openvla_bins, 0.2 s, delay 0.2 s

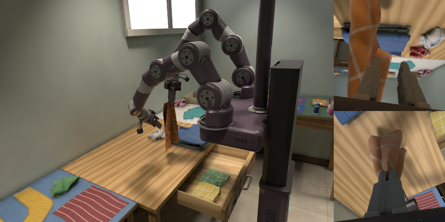R 25 -50 1251, -7 96 28, 57 26 -78, 3. L -56 80 1259, 44 43 79, -79 -23 57, 29. Base. Camera 1485, -7 -94 -32

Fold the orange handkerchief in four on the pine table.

127 128 128 127 120 125 0 130 128 129 126 126 124 79 128 128 128
